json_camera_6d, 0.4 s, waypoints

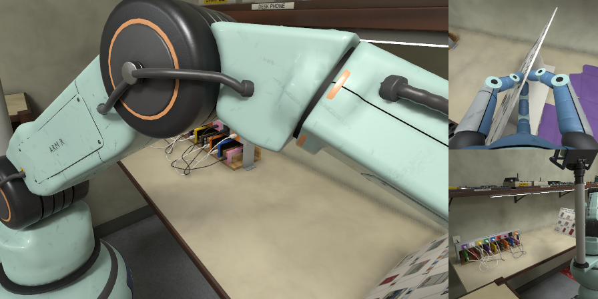R 356 129 332, 42 13 90, 55 75 -37, 8, tips 0 -7 146, 13 7 144, -11 8 144. Base. Camera 536, 1 -89 -46
{"arm": {"position": [0.356, 0.129, 0.332], "rotation": [0.718, -0.653, -0.240, 0.555, 0.746, -0.368], "gripper": 0.008, "thumb": [0.000, -0.007, 0.146], "index": [0.013, 0.007, 0.144], "middle": [-0.011, 0.008, 0.144]}, "base": [0.000, 0.000, 0.000]}

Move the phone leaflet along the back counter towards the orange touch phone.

{"arm": {"position": [0.296, 0.095, 0.345], "rotation": [0.711, -0.671, -0.209, 0.590, 0.731, -0.343], "gripper": 0.000, "thumb": [0.000, 0.002, 0.141], "index": [0.008, 0.004, 0.141], "middle": [-0.006, 0.001, 0.141]}, "base": [0.000, 0.000, 0.000]}
